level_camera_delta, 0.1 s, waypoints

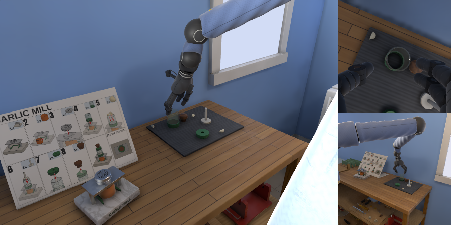R 4 454 965, -25 90 36, 61 -14 78, 73, tips 0 -49 177, 15 47 178, -15 47 178. Base. Camera 583, -2 45 89, 100 5 0

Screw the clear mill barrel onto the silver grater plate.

R489518523467500477501t500500500i500500500m500500500 B500500500
